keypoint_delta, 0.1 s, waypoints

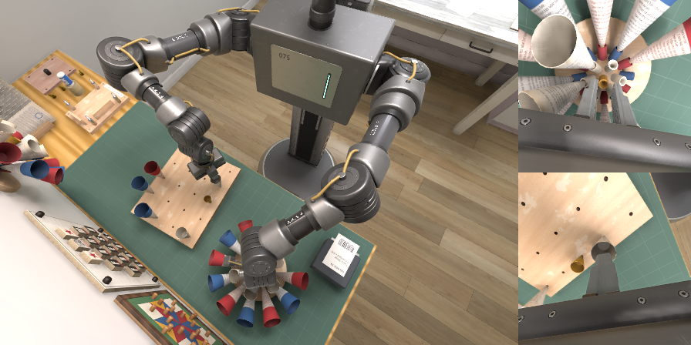R -218 785 337, 0 100 0, 84 0 55, 0. L -61 825 25, -9 99 5, 48 0 88, 21. Base. Camera 925, -6 91 40, 100 7 0

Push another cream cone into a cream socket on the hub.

R499507499501500499501500499 L499507499500499501500499501 B500500500
